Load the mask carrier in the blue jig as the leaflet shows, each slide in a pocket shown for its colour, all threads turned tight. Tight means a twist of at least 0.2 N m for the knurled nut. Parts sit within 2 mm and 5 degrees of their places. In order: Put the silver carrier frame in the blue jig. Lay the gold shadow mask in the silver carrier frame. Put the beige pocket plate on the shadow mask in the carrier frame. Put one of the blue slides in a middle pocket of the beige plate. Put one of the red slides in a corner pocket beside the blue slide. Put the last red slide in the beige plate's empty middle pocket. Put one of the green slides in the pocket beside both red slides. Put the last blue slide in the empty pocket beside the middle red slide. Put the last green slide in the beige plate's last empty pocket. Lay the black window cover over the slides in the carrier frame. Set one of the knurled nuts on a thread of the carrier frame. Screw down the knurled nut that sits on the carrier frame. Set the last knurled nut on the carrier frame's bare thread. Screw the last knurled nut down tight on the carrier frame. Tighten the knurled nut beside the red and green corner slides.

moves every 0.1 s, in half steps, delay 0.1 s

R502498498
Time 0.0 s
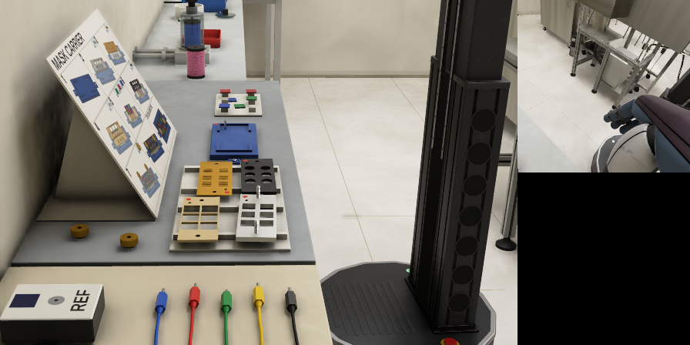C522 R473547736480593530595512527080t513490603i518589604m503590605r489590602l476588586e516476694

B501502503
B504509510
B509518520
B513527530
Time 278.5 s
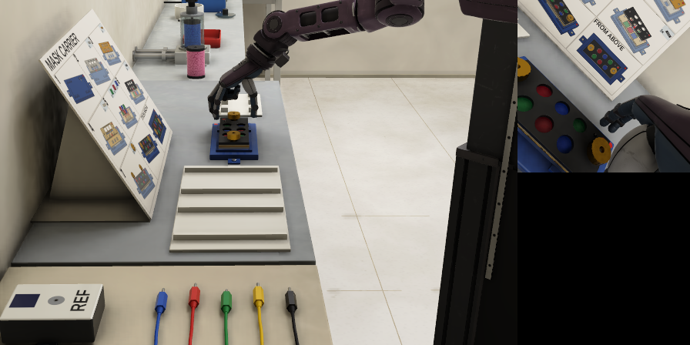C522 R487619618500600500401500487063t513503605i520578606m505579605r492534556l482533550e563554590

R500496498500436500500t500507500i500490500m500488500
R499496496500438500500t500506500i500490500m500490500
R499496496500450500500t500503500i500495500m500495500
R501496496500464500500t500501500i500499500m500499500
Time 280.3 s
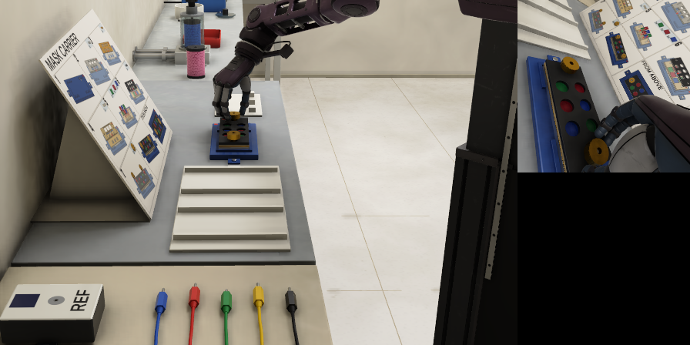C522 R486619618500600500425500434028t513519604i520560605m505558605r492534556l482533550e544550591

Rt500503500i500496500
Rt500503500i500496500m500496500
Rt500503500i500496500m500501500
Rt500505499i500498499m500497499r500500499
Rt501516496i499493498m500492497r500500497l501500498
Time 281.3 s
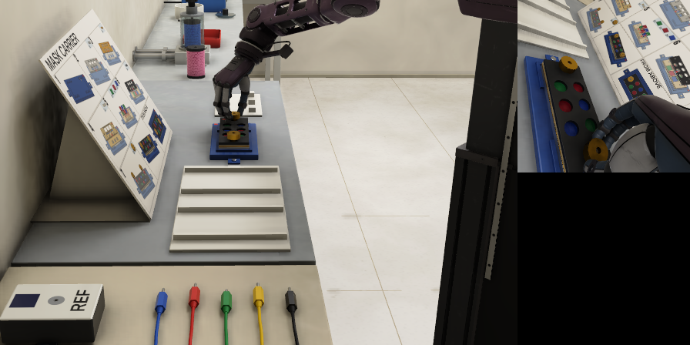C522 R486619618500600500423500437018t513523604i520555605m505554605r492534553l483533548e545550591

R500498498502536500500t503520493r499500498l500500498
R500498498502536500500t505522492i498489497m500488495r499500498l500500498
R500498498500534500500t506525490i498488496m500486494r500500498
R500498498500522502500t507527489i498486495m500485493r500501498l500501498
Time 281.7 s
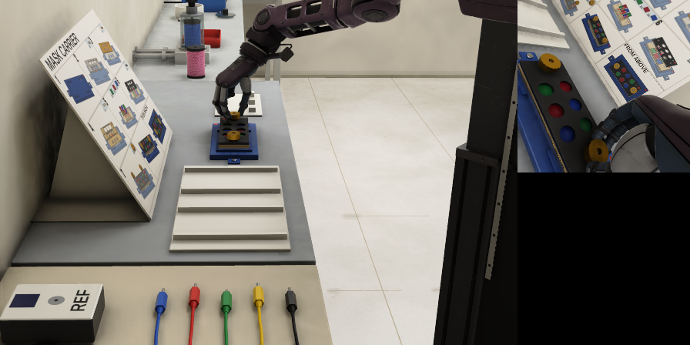C522 R486618618500600500409500458018t510524604i520554605m504554605r492534550l483533546e555552591

Rr500501498
R500498498500502500500
Rr500501499l500501499
hold
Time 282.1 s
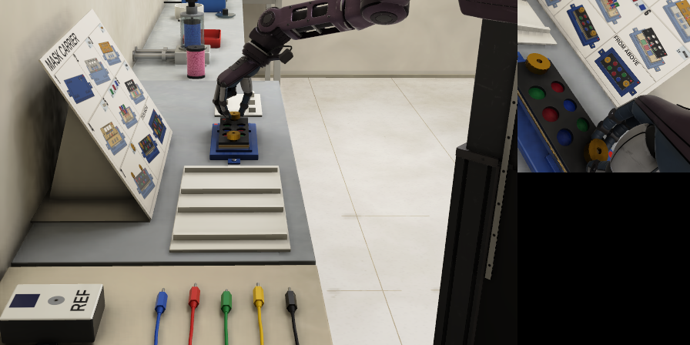C522 R486618618500600500406500467017t511524604i521554605m505554605r492535548l482534544e557553590

R500498498502508500500
R500500498502524498500
R500500498500536500500t508527489r500501499
R500498498500540500500
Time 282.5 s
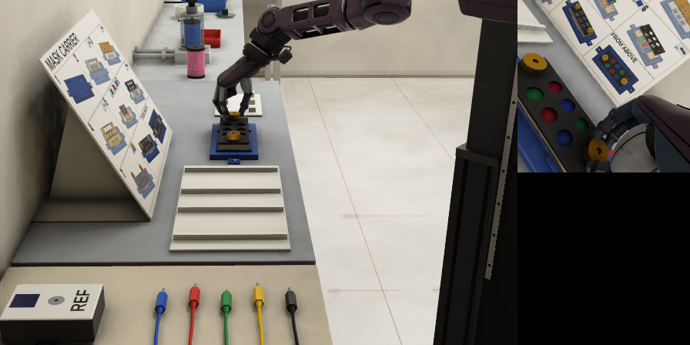C522 R486619618500600500404500473017t511524604i521554605m505554605r492535548l482534543e559553590

R500498498500532500500
hold
hold
Rt509527488i496486495l500501500
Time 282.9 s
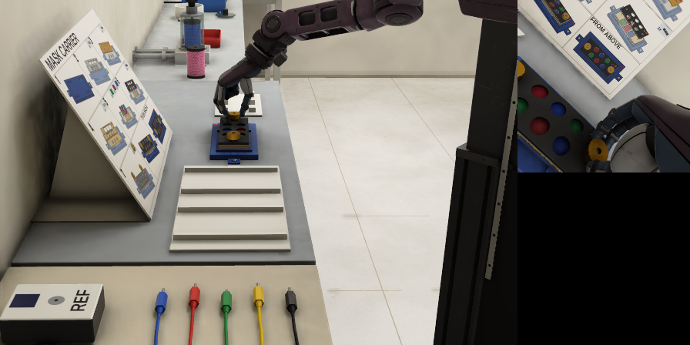C522 R486618618500600500400500493017t511524604i521554605m505554605r492536547l482535543e564553590

hold
R500498498500502500500
R500498498500510500500
R500498498500518500500
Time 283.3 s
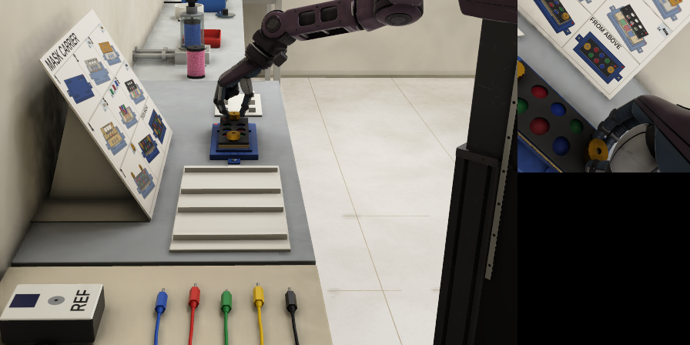C522 R486618618500600500400500493017t512524604i520554605m505554605r492536547l482535543e564553590

R500498498500522500500
R500498498500520500500
R500498498502512500500
R500498498502506500500
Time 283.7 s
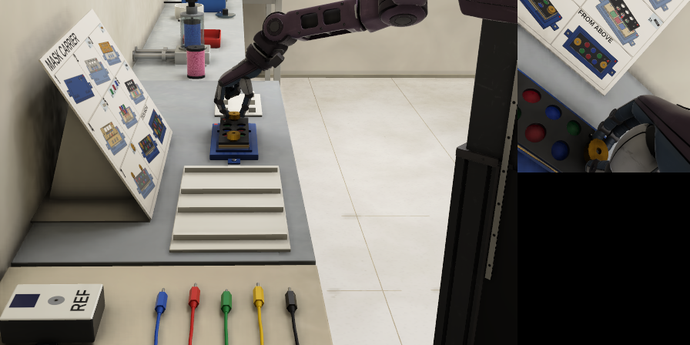C522 R486618618500600499400500506017t512524604i520554605m504553605r492536547l482535543e566554589

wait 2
Rt507521492i498489496m500489495
Rt503508498i499496499m500496499
Rt500499500i500501500m500501500
Rt500497500i500503500m500503500
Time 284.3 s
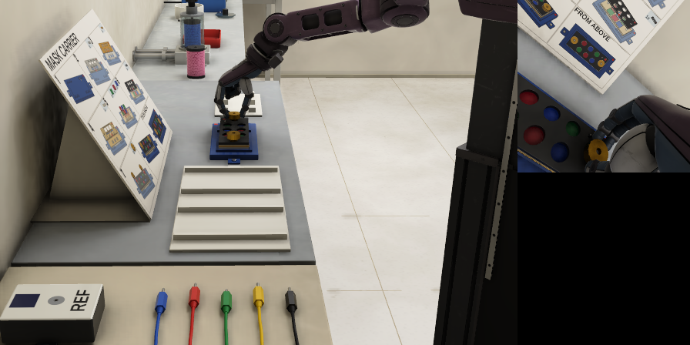C522 R486618618500600500400500508019t511523604i520555605m505554606r492536547l482535543e566554589

Rt500496500i500505500m500505500
Rt501493500i500508500m500508500r500499504l500498502
Ri500506500r500499503l500499502
Rt501497500i500503500r500498506l500499504
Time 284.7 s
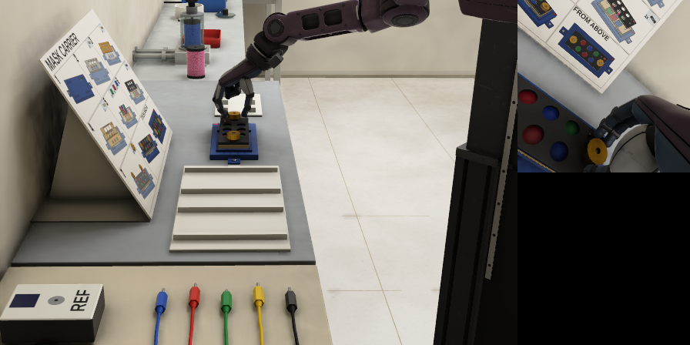C522 R486618618500600500400500509028t511519604i520560605m505559606r492536547l482535543e566554589

Rm501501500r500500503l500499502
Ri500499500r499501503l501498503
Rr500500502l501499503
Rr500500502l501500503
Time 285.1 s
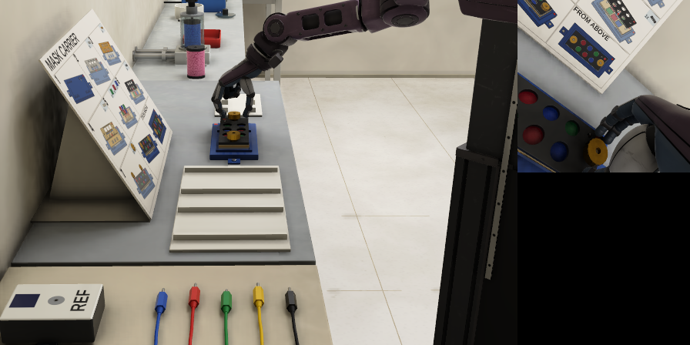C522 R486618618500600500400500509034t512516604i520563605m505563606r492535553l482533547e566554589

Rl500500501
Rr500499501l500500501
R500500498500492500500
R501500496500480500500
R501498496500466500500
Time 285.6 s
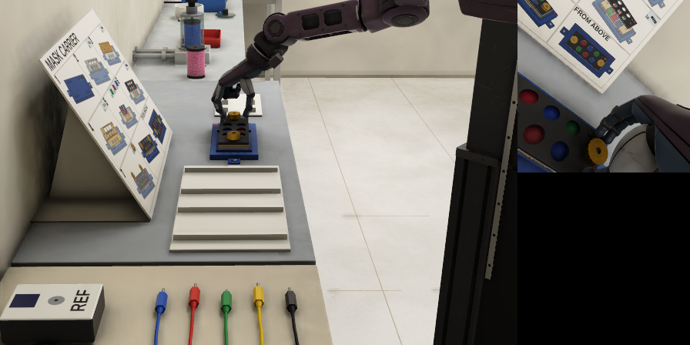C522 R487619618500600500400500507034t512516604i520562605m506563606r492534555l482533550e566554589

R501496496500452500500
R499496496500444500500
R499496496500440500500
R499496496500442500500
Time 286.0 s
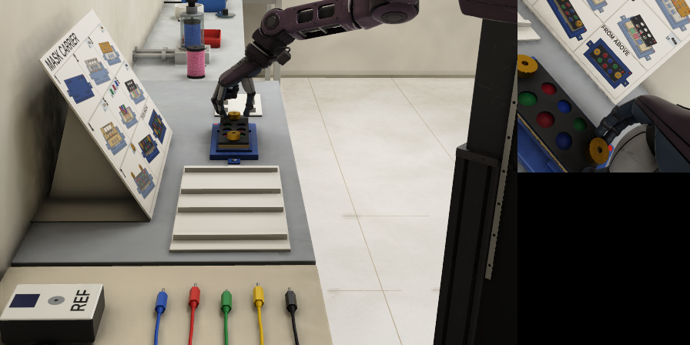C522 R487618618500600500403500476034t512516604i520562605m506563606r492534555l482533550e560552591

R501496496500444500500
R501496496502452500500
R501498496502464500500
R501498496500478500500
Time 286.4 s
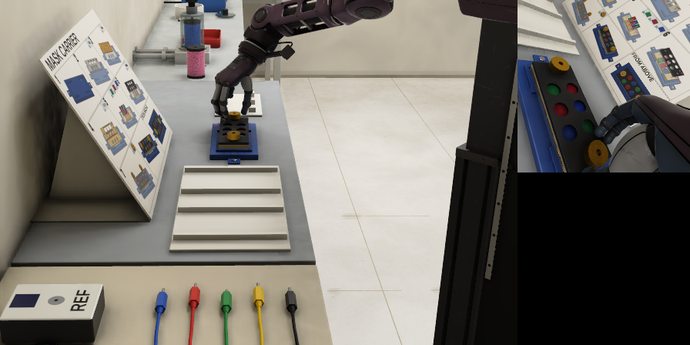C522 R487618618500600500419500442034t512516604i520562605m506563606r492534555l482533550e549550592

R501498496500490500500
hold
hold
hold
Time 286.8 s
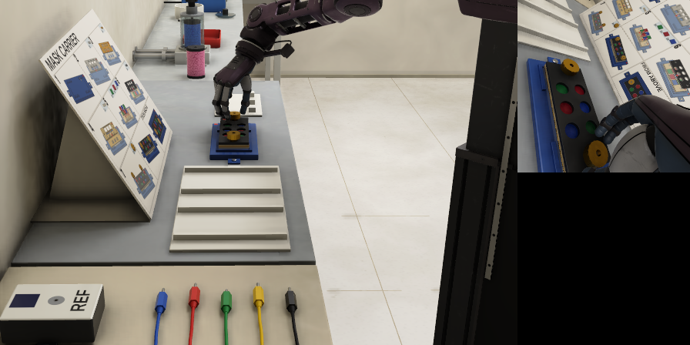C522 R487618618500600500425499434034t512516604i520562605m506563606r492534555l482533550e546549592

hold
R500500498
R500502500t500504500i500495500m500494500
hold
R498500498i500495500m500494500
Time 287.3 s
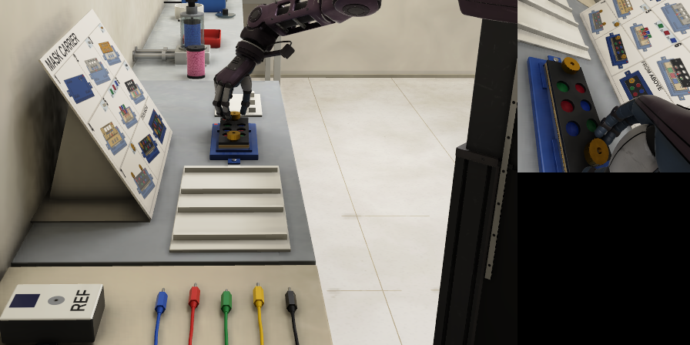C522 R487618618500600500425500434030t512517604i520560605m506560606r492534555l482533550e545549591

Rt500504501i500495500m500494500
Rt500503500i500495500m500494499
Rt500504500i500497500m500499499
Rt500501500i500499500m500498500
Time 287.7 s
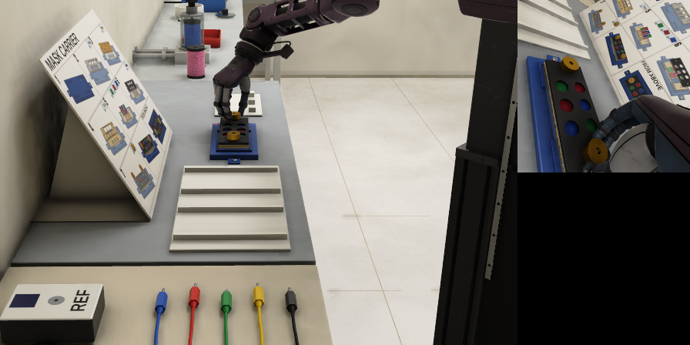C522 R486618618500600500425500434022t512521605i520556606m506555606r492534555l482533550e544549591

Rt501512497i499494498m499493498l500500499
Rt502522493i498489496m499488495r500500497l500500498
Ri498488496l501500498
R503498496500502498500m500489495l501501498
R503498496500514498500r500500498l501501498
R502498498500528500500r500500498
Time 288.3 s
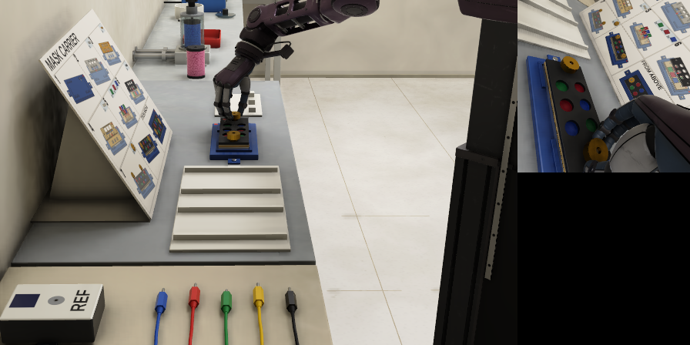C522 R486619618500600500425500434018t513523604i520555605m505553605r492534552l483533548e544549591

R502498498500534500500t502523492i498487496m499488495r500500498l500500498
R502496498502536500500t503526490i498486495m499486494r500500498l500500498
R500498498502538500500t505528489i498484495m499484493r500500498
R500498498500536502500r500500498l500500498
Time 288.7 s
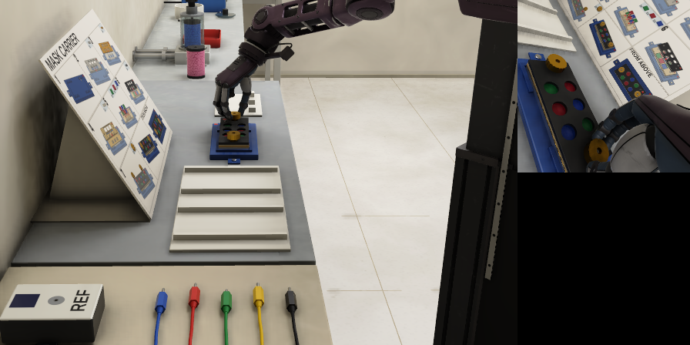C522 R487619618501600500414500448018t510524604i520554605m505554605r492534551l483533546e552551591

R500496498500524502500t508527489r500501498
Rl500501499
Rt510527488
hold
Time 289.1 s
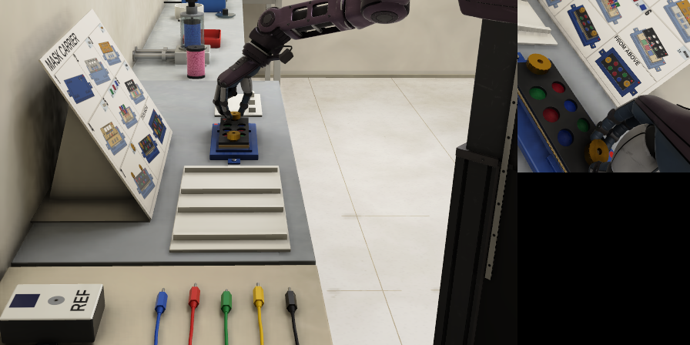C522 R487619618500600500406500466016t508524604i522553605m505554606r492535548l482534543e558552591

Rt511527488i496486494r499501499l500501499
R500498500500506500500
R500498500500516500500e509494504
R500498500500524500500t512527489i496485494
R500498498502526498500
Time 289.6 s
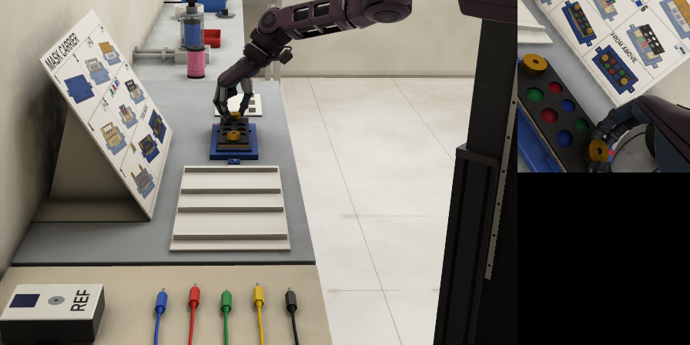C522 R487619618500600499404500472016t508525604i522553605m504554606r491536547l482535543e559552591

R500498498502522500500
R503498494500512500500t512527488i496483493m500487494r500501500
hold
hold
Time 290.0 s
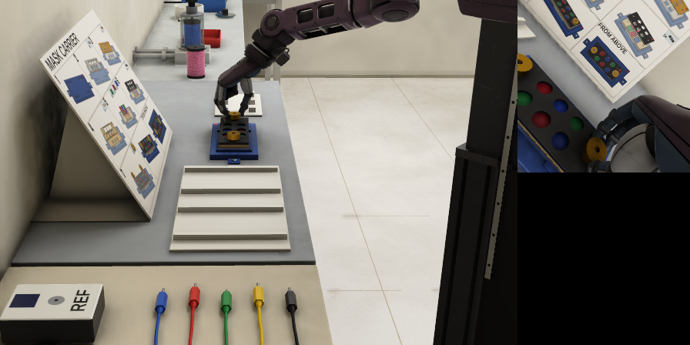C522 R486619618500600500401500484015t509525604i520555605m504551605r491536547l482535543e562552591

R503498494500516498500
R503498494500528498500
R503498494500524500500
hold
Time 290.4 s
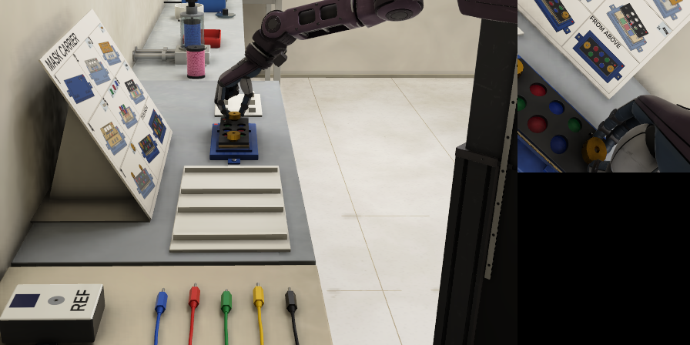C522 R486619618500600500400500495015t509525604i519555605m504551605r491536547l482535542e564551591

hold
Rt514527488i498481493m500489494
hold
Rm500493496
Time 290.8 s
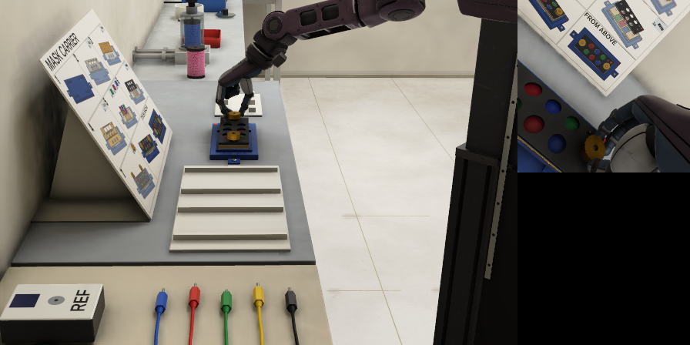C522 R487619619500600500400500498013t512526603i520555605m504547603r491536547l482535542e565551591

R501496494500500500500t510526489i497479492m500496498
hold
R499498492
Ri496478491m501499500
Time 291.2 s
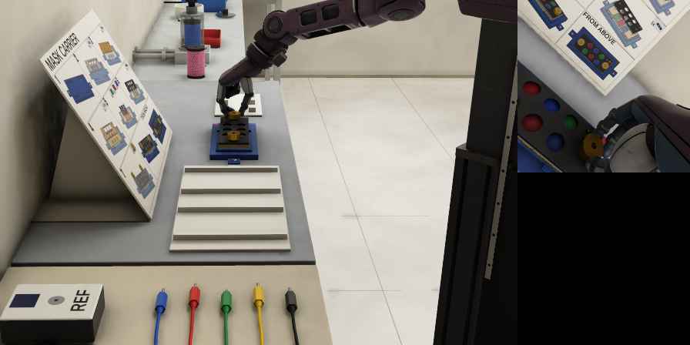C522 R487618620499600500400499498011t513527604i521556606m504545602r491536547l482535542e565551591

Rt508523490i496479492m500499500
Rt504511497i497490497
Rt500499500i499501500m500500499
Rt500498500i500503500m500502500
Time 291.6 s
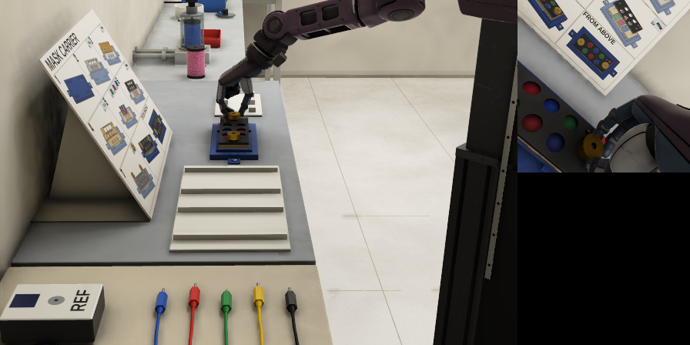C522 R487619619499600500400499498012t512526604i521556606m504545603r491536547l482535542e564551591

Rt501496500i501504500m500505500
Rt501491500i500508499m500514501r500500501l500499501
Rt501490500i499506499m500517502r500498505l500498504
Rt500493501i499502500m501517502r500499503l500499503
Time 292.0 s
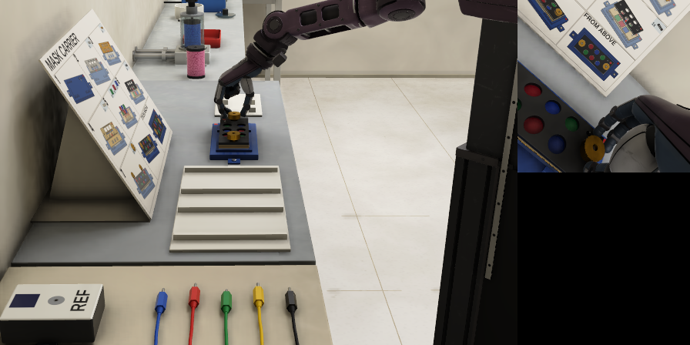C522 R487618619500600500400500498026t513520604i521563605m504554603r491536548l482535543e564551591

Rt500498500i499499500m501507501r500498505l501499505
Rm501500501r500499504
Rt500501500r500499504l501499503
Rr500500502
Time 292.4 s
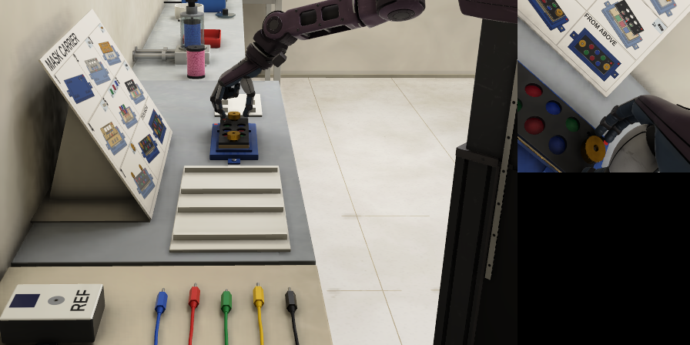C522 R486618619500600500400500498035t513516604i520563605m505564605r492534553l482533548e564551591

Rr500500501l500500501
Rr500500501l500500501
R501498496500496500500
R501498494500482498500
R501498492500466498500
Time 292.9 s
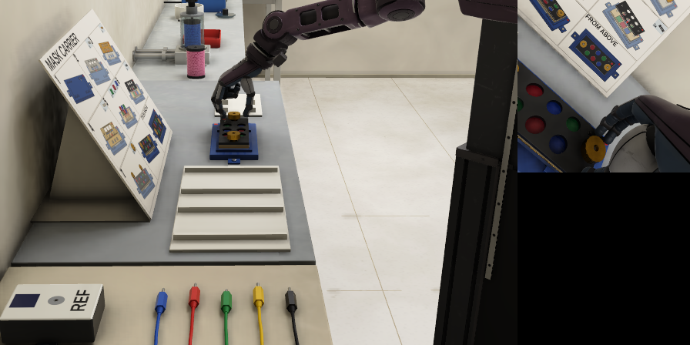C522 R487618619500600500400500497035t513516604i520563605m505563605r492534555l482533550e564551591

R499496492500450500500
R499496494500446502500
R499496494500456500500
R501496496500468500500
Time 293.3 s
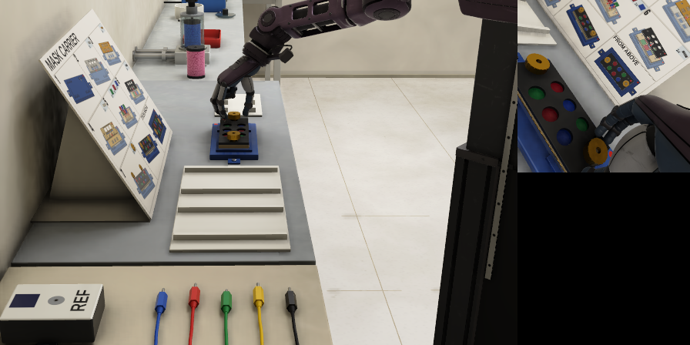C522 R487618618500600500407500463035t513516604i520563605m505563605r492534555l482533550e558551592

hold
hold
hold
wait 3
R503500496
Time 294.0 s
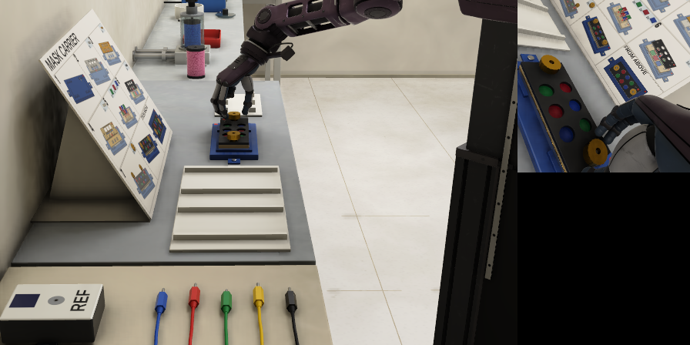C522 R487618618500600500411500454035t513516604i520563605m505563605r492534555l482533550e554551592

hold
hold
hold
R498500498
R498502498t500505500i500495500m500495500
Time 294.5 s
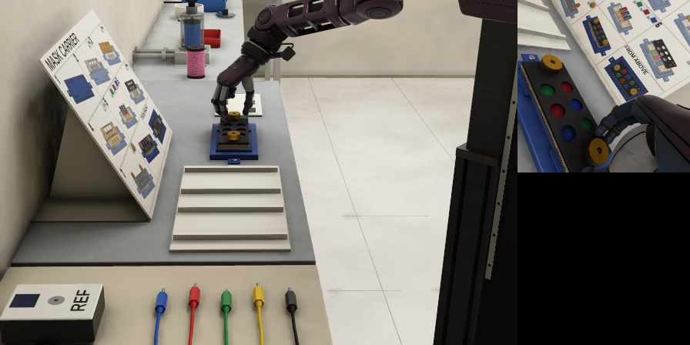C522 R487618618500600500411500454035t513516604i520563605m505563605r492534555l482533550e555551592

R498502498
Ri500495500m500495500
Rt500504500i500495500m500495500
Rt500504500i500495500m500495500
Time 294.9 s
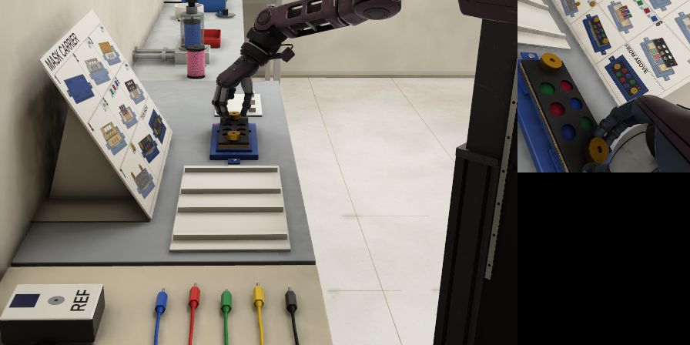C522 R487619618500600500411500454027t513520604i520559605m505559605r492534555l482533550e554551592

Ri500499500m500495500
Rt500499500i500499500m500499500
Rt501510497i499494498m500495497r500500499l500500499
Rt502521493i498488496m499490495r500500497l500500498
Rl501500498
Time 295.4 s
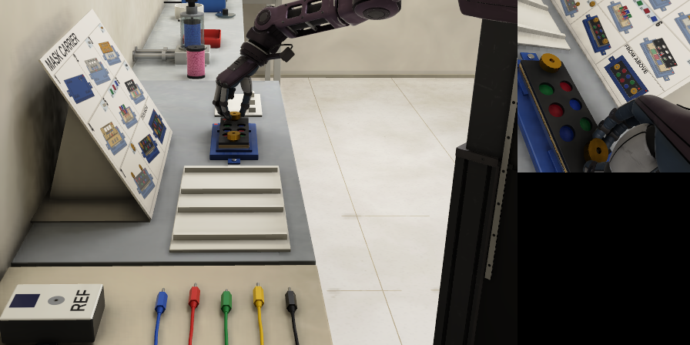C522 R487619618500600500411500454020t513523604i520556605m505555605r492534555l482533550e554551592

Rm500490496l501501498
R500496498500514500500t502520493i498489497m500490496r500500498l501501498
R500498498500528500500m500489496r500500498
R500498498502536500500t502521493i498488497r500500498l500500498
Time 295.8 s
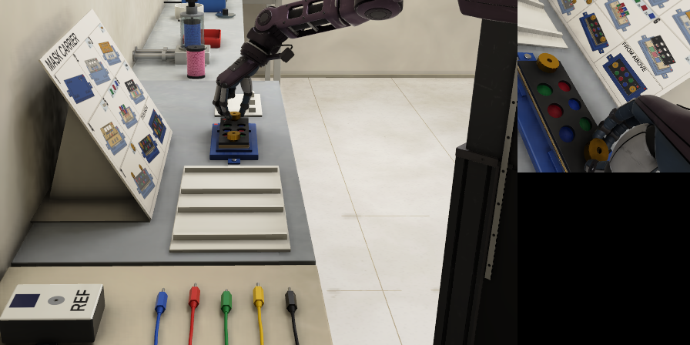C522 R487619618500600499408500460018t512524604i520555605m505554605r492534552l483533547e555551592

R500498498502536500500t504524491i498487496m500488495r500500498l500500498
R500498498500536500500t506526489i498486495m500486494r500500498
R500498498500534500500t508527489m499485493r500500498l500500498
R500498498500522500500r500501498l500501498
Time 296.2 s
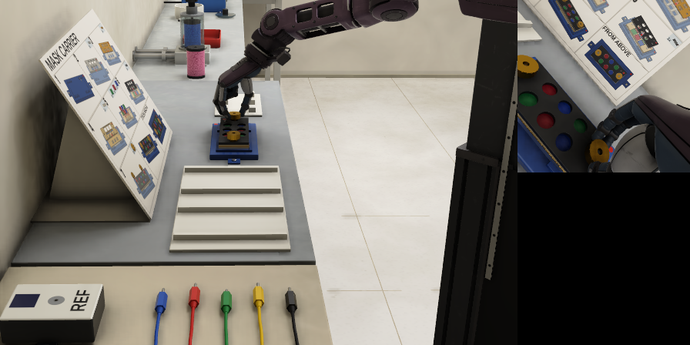C522 R487619618500600500401500483017t508524604i520554605m506555605r492534550l482534545e561552591

Rt510527489
R501498496500502500500
hold
Rt511527489i497485495m500487495r500501499
R501498496500508500500
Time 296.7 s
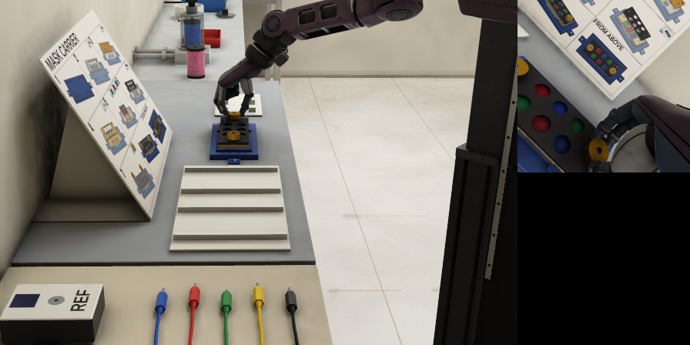C522 R487619618500600500400500490016t508525604i521554605m504553605r492535548l482534543e563551591

R501498496500524500500
R501498496502534498500
R501498494502538500500e516510491
R501498494500532500500t513527488i497484494m501488494r499501500l500501500
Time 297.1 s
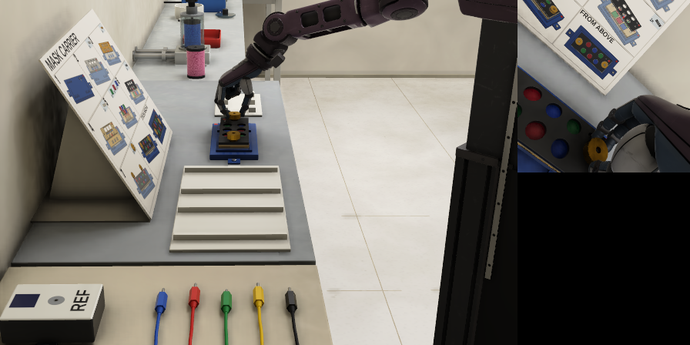C522 R487619618500600500400500503016t508525604i521554605m504553605r492535547l482534543e566551591

R501498496500518500500
hold
hold
R501498494500502500500t515526488i496483493
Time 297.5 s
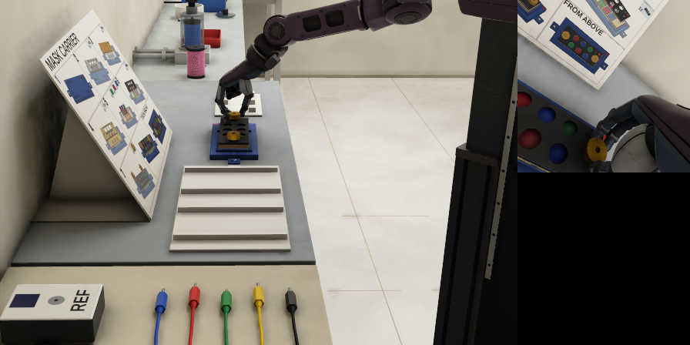C522 R487619618500600500401500517015t508526603i521555605m505552605r491536547l482535543e567553590

hold
hold
R501498494t514525489i496481493m499491496
hold
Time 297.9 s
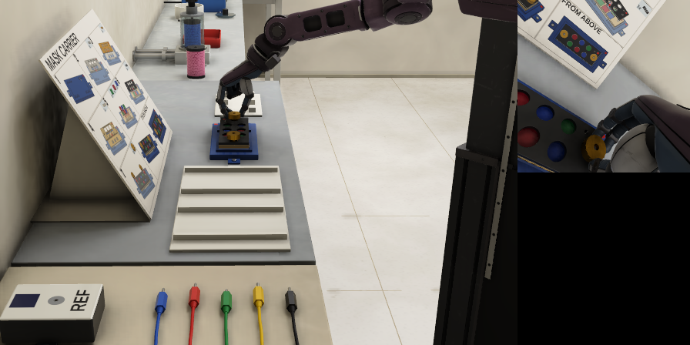C522 R487619619500600500402500518014t510527603i521556605m505551604r491536547l482535543e567553590

hold
Rm501494497
Rt512522491i498483494m501496498
Rt505509497i499493498m500498499
Rt499499500i500501500m499501500
Rt499497500i500502500m499503500
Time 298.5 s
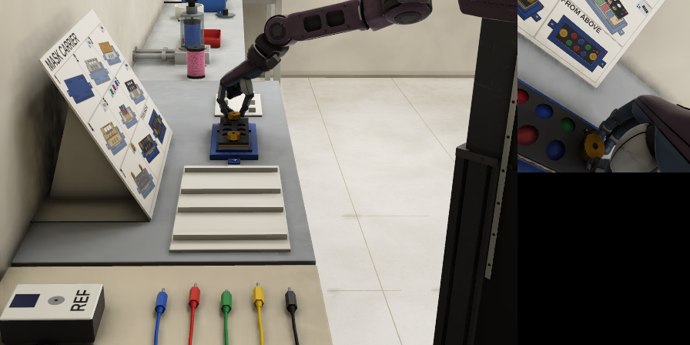C522 R487619619500600500402500518013t512527603i519557606m505549604r491536547l482535543e567553590

Rt500495500i500504500m499504500
Rt502491500i500507499m500511500r500498502l500498502
R499498496t503491501i501506500m501512501r500499502l500499502
Rt502494501i501501500m502511501r500498505l501498504
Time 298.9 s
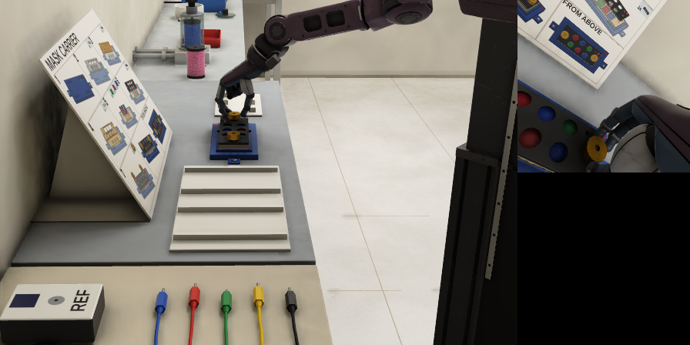C522 R487619618500600500402500518024t510521603i519561606m503555604r491536548l482535543e567553590

Rt501498501m502504501r500500504
Rm501500501r500500503l500500502
Rm500498500r500500502l500500501
Rl500500501
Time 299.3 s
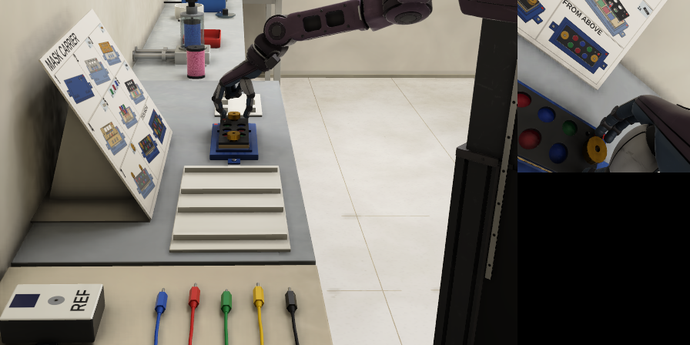C522 R487618618500600500402500518035t512515605i520563606m505564605r491535552l482533547e567553590

Rr500500502l500500501
Rl500500501
R501498496500496500500l501500501
R499498494500484500500r500500501l501500501
R499498494500470500500
R501498496500456500500r500499501l500500501
